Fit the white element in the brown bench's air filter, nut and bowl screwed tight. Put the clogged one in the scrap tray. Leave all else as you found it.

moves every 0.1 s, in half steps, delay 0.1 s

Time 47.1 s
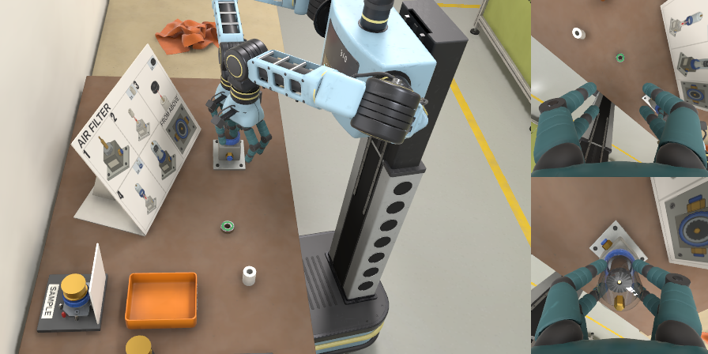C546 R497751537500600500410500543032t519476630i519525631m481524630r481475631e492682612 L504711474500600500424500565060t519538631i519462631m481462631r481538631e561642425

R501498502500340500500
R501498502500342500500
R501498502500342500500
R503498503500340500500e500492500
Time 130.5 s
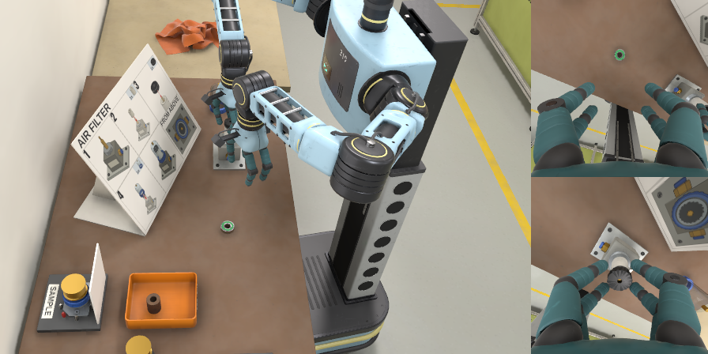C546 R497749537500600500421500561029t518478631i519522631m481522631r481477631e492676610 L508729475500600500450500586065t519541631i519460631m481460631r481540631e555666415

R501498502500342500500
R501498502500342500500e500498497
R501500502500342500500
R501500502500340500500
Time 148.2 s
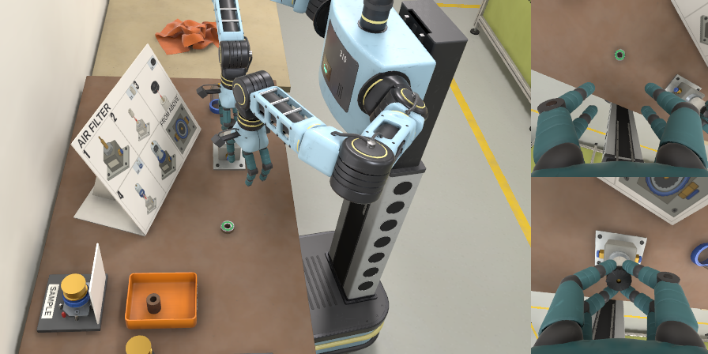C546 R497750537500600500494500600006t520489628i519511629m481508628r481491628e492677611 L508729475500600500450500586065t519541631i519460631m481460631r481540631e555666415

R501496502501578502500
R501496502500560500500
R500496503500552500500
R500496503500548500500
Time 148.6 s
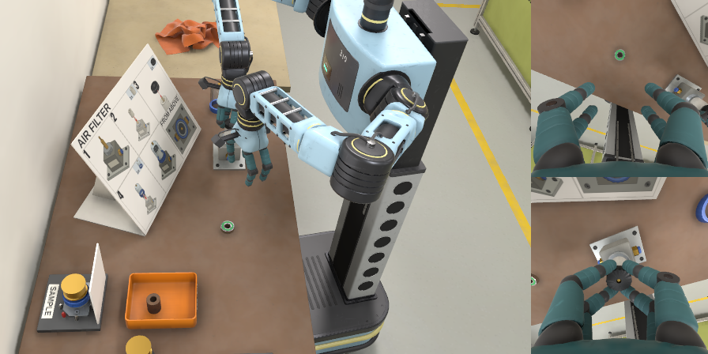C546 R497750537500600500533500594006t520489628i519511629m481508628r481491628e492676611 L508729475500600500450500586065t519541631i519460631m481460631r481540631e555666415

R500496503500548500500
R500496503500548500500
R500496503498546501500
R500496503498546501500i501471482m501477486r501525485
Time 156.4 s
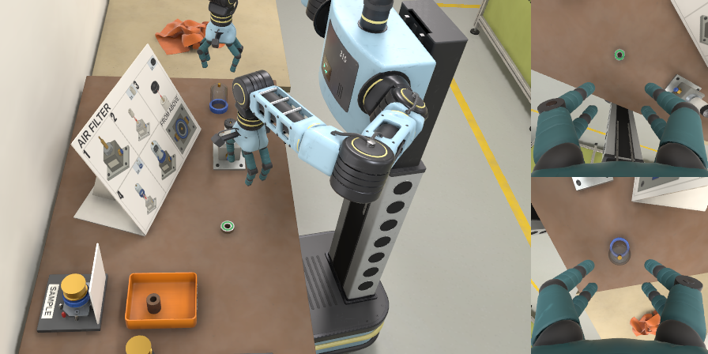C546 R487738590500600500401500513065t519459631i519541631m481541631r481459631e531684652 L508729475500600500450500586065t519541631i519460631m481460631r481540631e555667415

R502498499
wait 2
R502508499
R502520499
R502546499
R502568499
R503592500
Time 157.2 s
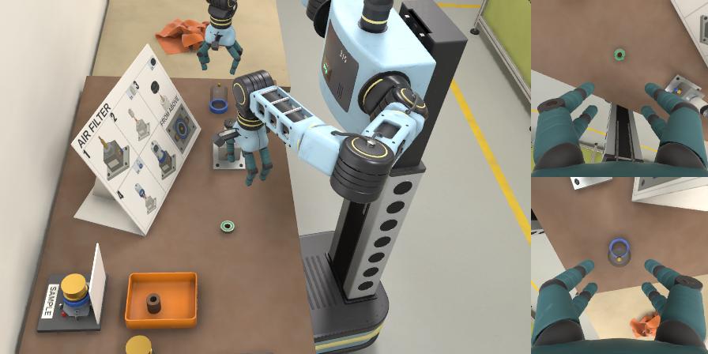C546 R487742590500600500401500513065t519459631i519541631m481541631r481459631e530684652 L508729475500600500450500586065t519541631i519460631m481460631r481540631e555667415

R504604499
R504600499
R504586499t500501500i500499500m500499500r500501500
R504562499t500506500i500491500m500491500r500508500
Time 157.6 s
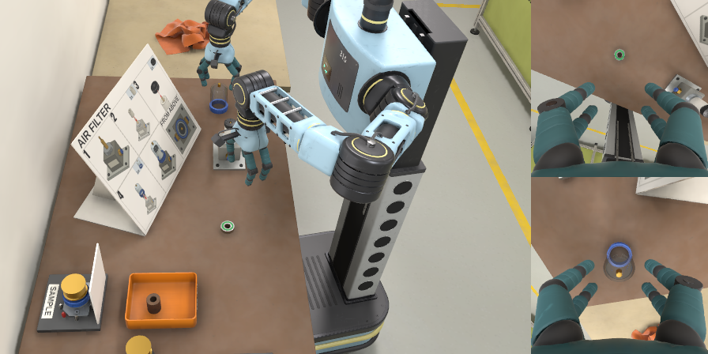C546 R487756590501600500401500514065t519459631i519541631m481541631r481459631e529686651 L508729475500600500450500586065t519541631i519460631m481460631r481540631e555667415

R503544500t500505500i500495500m500495500r500505500e487502497
R503530500t500508499i500487499m500487499r500512499e490498498
R503522500t500501500i500500501m500500501r500501500
Ri500502500m500502500r500499500
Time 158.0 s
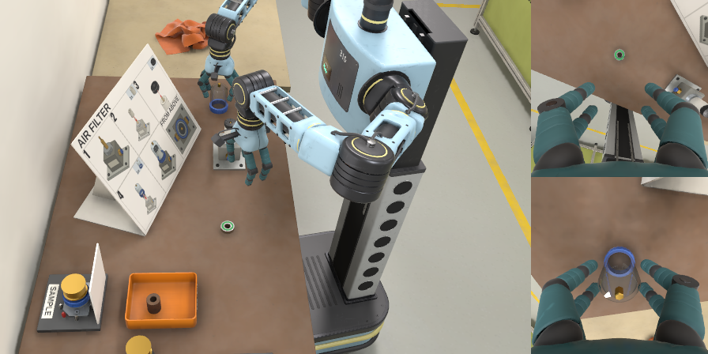C546 R487765590500600500401500513050t519466630i519532630m481532631r481467631e527687650 L508729475500600500450500586065t519541631i519460631m481460631r481540631e555666415

hold
hold
Ri500501500m500501500
hold
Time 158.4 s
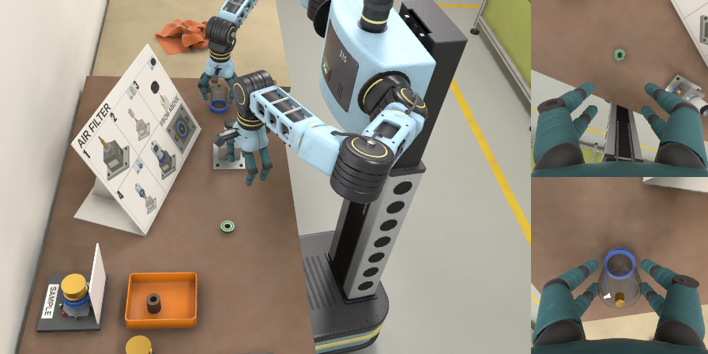C546 R487767590500600500401500513056t519464631i519536631m481536631r481464631e527687650 L508729475500600500450500586065t519541631i519460631m481460631r481540631e555667415

hold
Rt500512500i500488500m500488500r500512500
hold
Rt500512500i500488500m500488500r500512500
Rt500502499i500495499m500495499r500505499
Rt500509497i500485496m500486496r500513496
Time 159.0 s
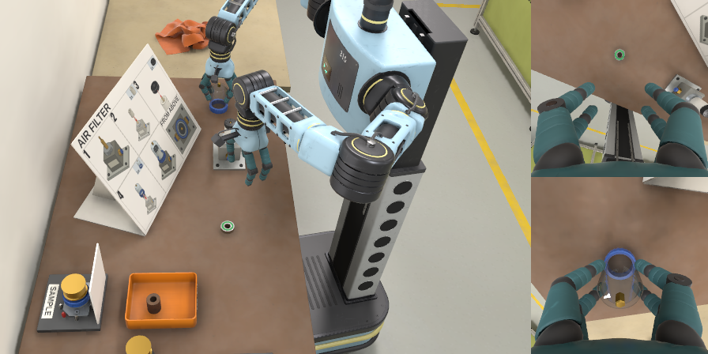C546 R487767590500600500401500513036t519474631i519527631m481526631r481475631e527687650 L508729475500600500450500586065t519541631i519460631m481460631r481540631e555667415

Rt500515494i500475491m500476491r500522491
R502494499t500517495i500474491m500475491r500524491
R502482499t500516495i500475491
R502458499
R503430500
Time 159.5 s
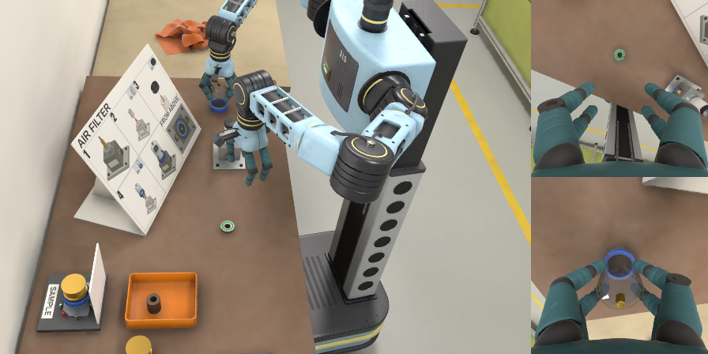C546 R487764590500600500401500513034t519476630i519526631m481524630r481477630e527687651 L508729475500600500450500586065t519541631i519460631m481460631r481540631e555667415

R502398499
R503370500t499518494i500472488m500473489r500526489
R504352489500492500500t499520493i500468486m500470487r500529487
R508346472500476500500t499522491i500465483m500467484r500532484
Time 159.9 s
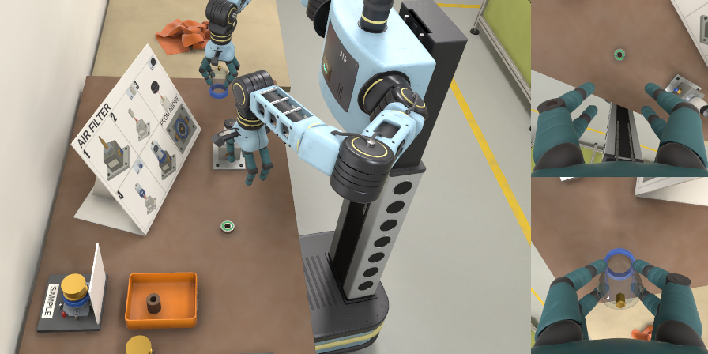C546 R487746589499600500401499513033t519476630i519525630m481524630r481477630e531685652 L508729475500600500450500586065t519541631i519460631m481460631r481540631e555667415

R514366445502452499500i500466484
R520402411502424499500r500532485
R524440387502404499500e401460436
R527470372502392499500e394460424
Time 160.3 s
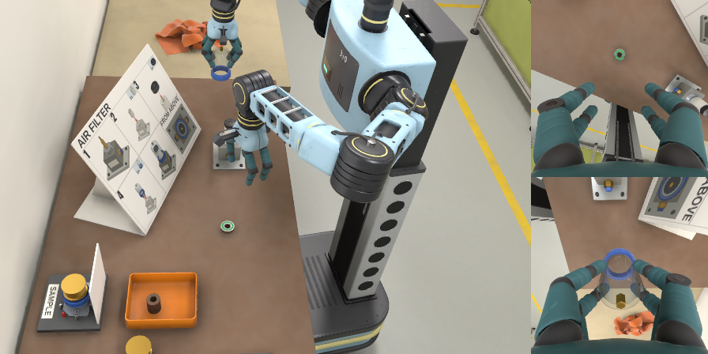C546 R489728578499600500402499479033t519476630i519525630m481524630r481477630e521680647 L508729475500600500450500586065t519541631i519460631m481460631r481540631e555667415

R529486365500386500500e394460409
R530494364499384498500
R530496364499384498500
R530498364499384498500
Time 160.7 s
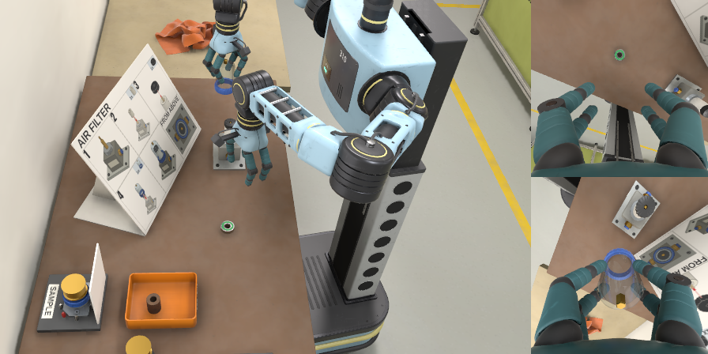C546 R493727557500600501433500426033t519476630i519525630m481524630r481477630e504674632 L508729475500600500450500586065t519541631i519460631m481460631r481540631e555666415

R529506375499394498500
R526520393497410500500
R520530424497436500500e464506428
R513536456497462500500e480508457
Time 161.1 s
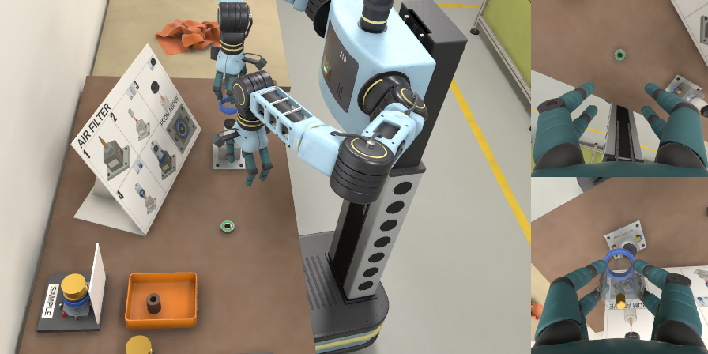C546 R496729539500600501478501402033t519476630i519525630m481524630r481477630e494674615 L508729475500600500450500586065t519541631i519460631m481460631r481540631e555666415

R508530481
hold
hold
R503502500
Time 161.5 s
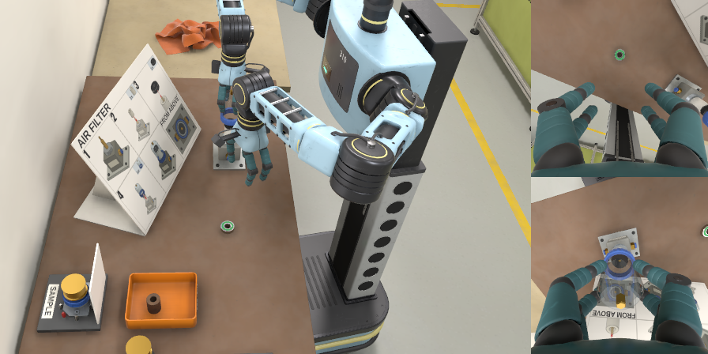C546 R497733537500600500486500401033t519476630i519525630m481524630r481477630e493675613 L508729475500600500450500586065t519541631i519460631m481460631r481540631e555666415

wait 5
R501500502
hold
hold
R501508502500496500500
R501520502500494500500
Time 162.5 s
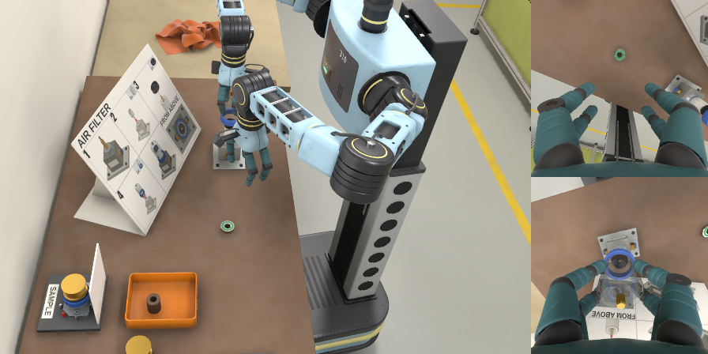C546 R497733537500600500486500401033t519476630i519525630m481524630r481477630e493675613 L508729475500600500450500586065t519541631i519460631m481460631r481540631e555666415

R501540502t499521492i501465483
R501556502
R503566503
R503564500
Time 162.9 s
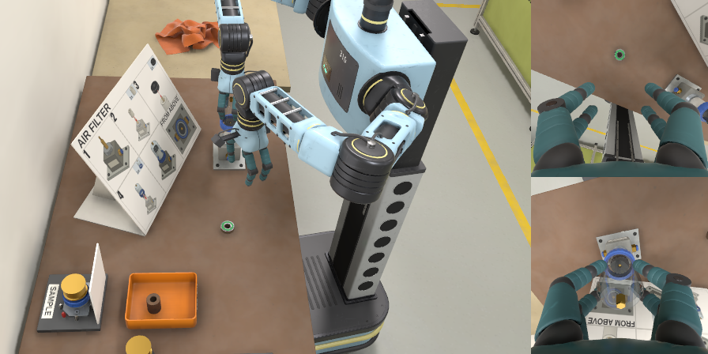C546 R497741537501600500489500401033t519476630i519525630m481524630r481477630e493679613 L508729475500600500450500586065t519541631i519460631m481460631r481540631e555666415

R504554502
R503540500
R501528502
R501520502
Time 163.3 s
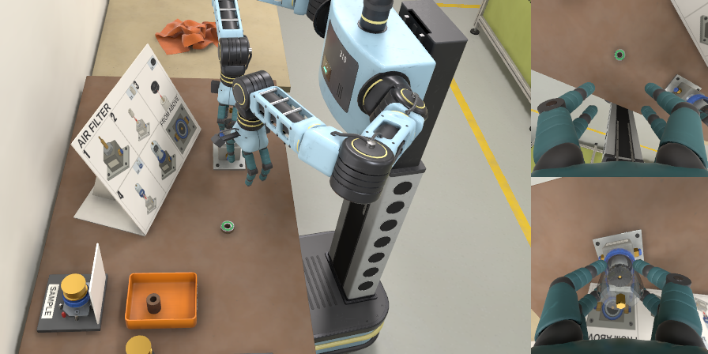C546 R497749537501600500489500401033t519476630i519525630m481524630r481477630e492682612 L508729475500600500450500586065t519541631i519460631m481460631r481540631e555666415

R501512502
hold
hold
hold
R501500502500500500500
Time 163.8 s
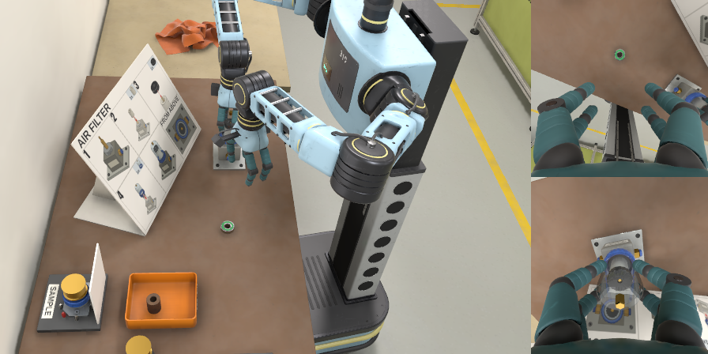C546 R497750537500600500489500401033t519476630i519525630m481524630r481477630e492683612 L508729475500600500450500586065t519541631i519460631m481460631r481540631e555666415

hold
hold
hold
R501498502500500500500
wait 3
R501500502500508500500
R501502502500548500500t499521493i501466484m501467484r501531486
R503504500502596499500t499520493i501466484m501468485r501530487
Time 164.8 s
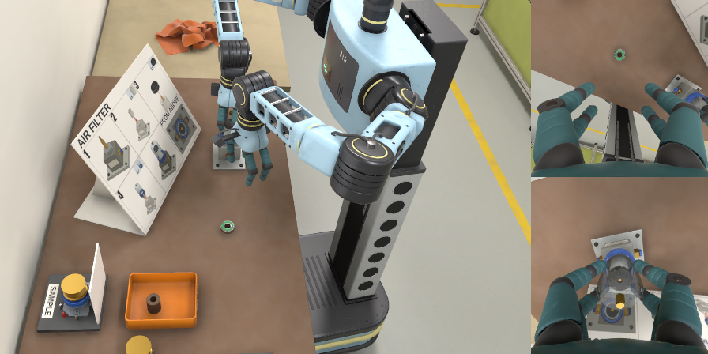C546 R497750537500600499486499401033t519476630i519525630m481524630r481477630e492683613 L508729475500600500450500586065t519541631i519460631m481460631r481540631e555666415

R503504500502632499500
R501504502502650499500i501467485m501469485r501530487
R501504502500658500500e499506498
R501504502500660500500
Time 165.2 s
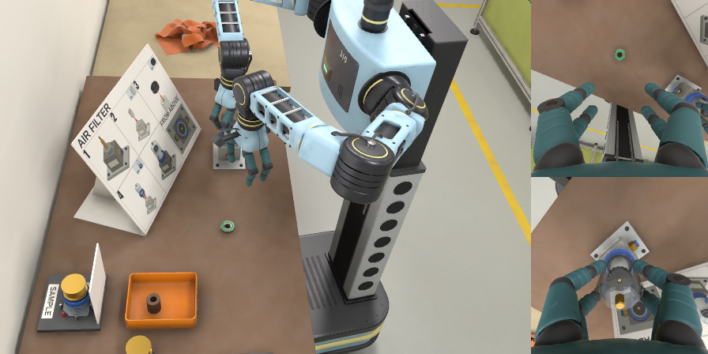C546 R497750537500600500426500432033t519476630i519525630m481524630r481477630e492684612 L508729475500600500450500586065t519541631i519460631m481460631r481540631e555666415

R501504502500662500500i501468485m501469486r501529487
R501504502500662500500
R501504502500662500500
R501504502500662500500i501468485m501469486r501530487e500506500
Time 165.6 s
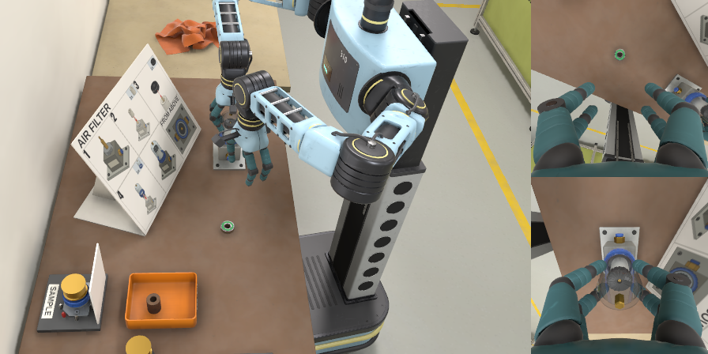C546 R497750537500600500401500514033t519476630i519525630m481524630r481477630e492685612 L508729475500600500450500586065t519541631i519460631m481460631r481540631e555667415

R501504502500662500500
R501504502500662500500i501467484m501469485r501531486
R501504502500662500500
R500504503498662501500
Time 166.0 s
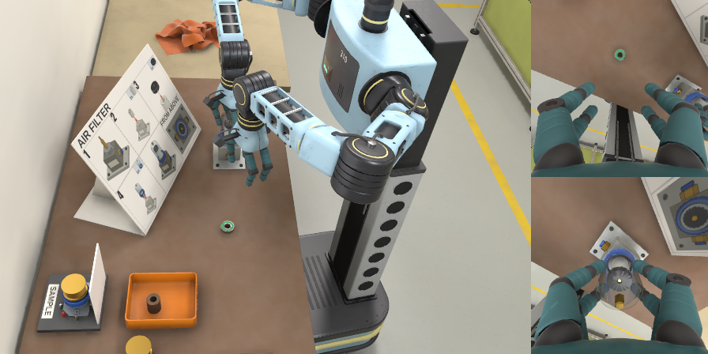C546 R497750537500600500448500586033t519476630i519525630m481524630r481477630e492686612 L508729475500600500450500586065t519541631i519460631m481460631r481540631e555666415

R500504503498662501500e501508502
R500504503500660500500
R500504503500660500500
R500504503500662500500
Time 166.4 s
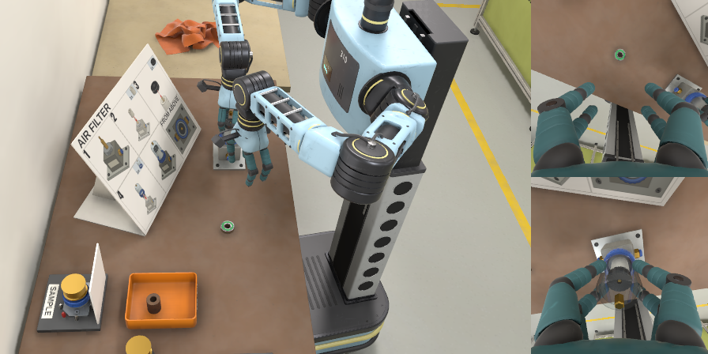C546 R497750537500600500523500597033t519475630i519525630m481524630r481477630e493687613 L508729475500600500450500586065t519541631i519460631m481460631r481540631e555667415

R500504503500662500500e500504500
R500504503500662500500
R500504503500662500500
R500504503500662500500
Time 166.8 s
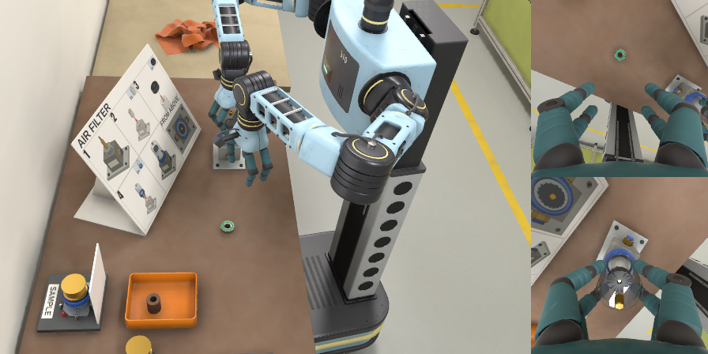C546 R497750536500600500594500534033t519476630i519525630m481524630r481477630e493688613 L508729475500600500450500586065t519541631i519460631m481460631r481540631e555666415

R501504504500660500500
R501504504500660500500
R501504504500660500500e501508502
R501504504500654500500t500518494i501470487m501472487r501527488
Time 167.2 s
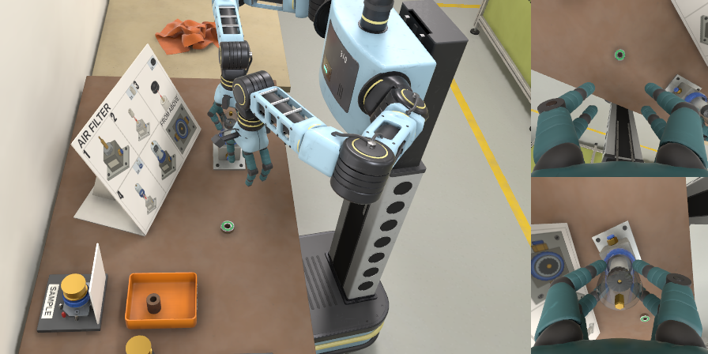C546 R497750537500600500586500449033t519476630i519525630m481524630r481477630e493690613 L508729475500600500450500586065t519541631i519460631m481460631r481540631e555666415

R503504503500612500500t500513497i501477492m501478492r501521493
R503504503500566500500t500509498i501484495m501485495r501514496
Rt499503500i500494499m500495499r500505499
R503504503500508500500t500499500i500501500m500501500r500499500
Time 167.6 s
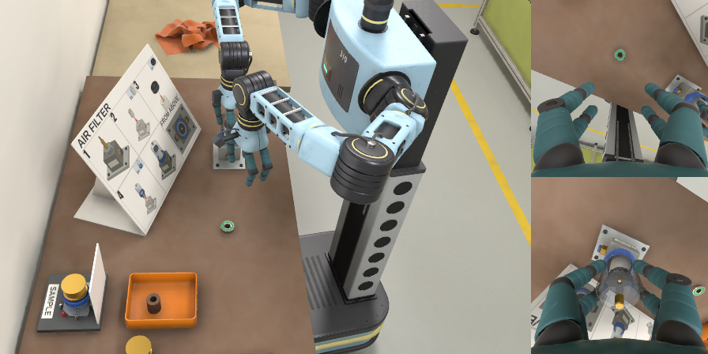C546 R497750537500600500543500410034t519475630i519525630m481524630r481476630e493691613 L508729475500600500450500586065t519541631i519460631m481460631r481540631e555666415

Rt500497500i500503500m500503500r500497500
R503504503500496500500t500500499i500500499m500500499r500499500
Rt500498500i500501500m500501500r500498500
R501502502500494500500t500495500i500505500m500506500r500493500
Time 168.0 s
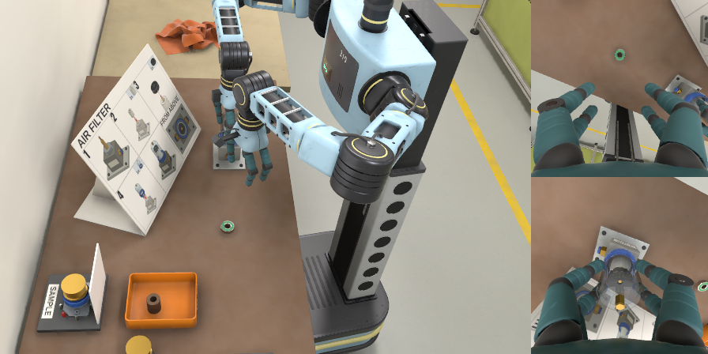C546 R497751537500600500542500409038t519473630i519528630m481527630r481474630e493691613 L508729475500600500450500586065t519541631i519460631m481460631r481540631e555666415

R501500502500494500500t500492501i500508501m500509501r500490500
R501500502500486500500i500508501m500509501r500492501
R503498500500448500500t500493501i500507501m500508501r500492501
R503498500500402500500
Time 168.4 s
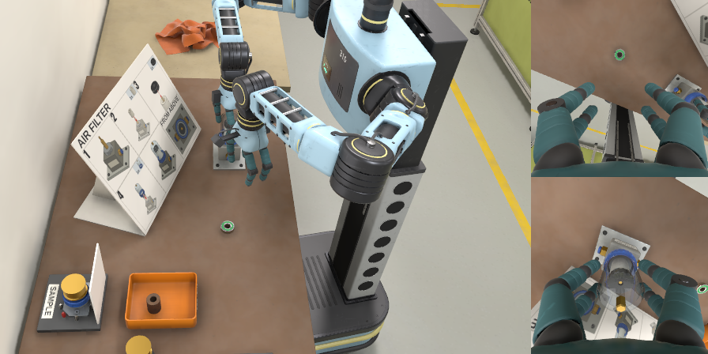C546 R497751537500600500547500412053t519466631i519535631m481535631r481466631e493691613 L508729475500600500450500586065t519541631i519460631m481460631r481540631e555666415

R503498500500366500500
R503500500500350500500m500501500e497486497
R503500500500344500500
R501498502500342500500
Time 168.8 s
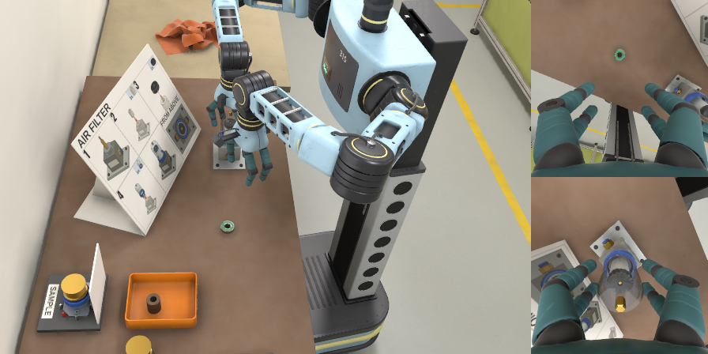C546 R497751537500600500593500463059t519462631i519538631m481538631r481462631e493689613 L508729475500600500450500586065t519541631i519460631m481460631r481540631e555667415

R501498502500340500500
R501498502500340500500
R501498502500340500500
R503498500498340501500e499488496
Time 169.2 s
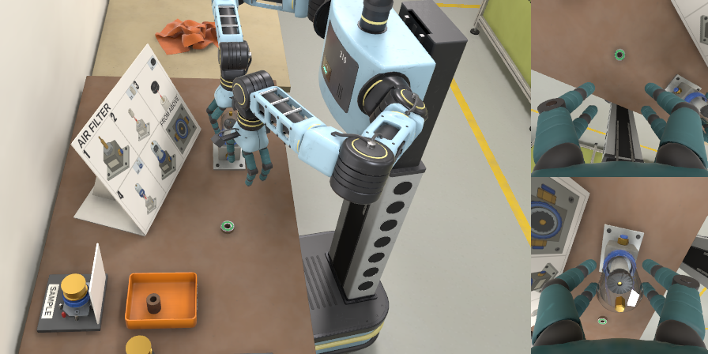C546 R497751537500600500588500548060t519462631i519538631m481538631r481462631e493688613 L508729475500600500450500586065t519541631i519460631m481460631r481540631e555667415

R503498500498342501500
R503500500498342501500
R501498502500342500500
R501498502500340500500
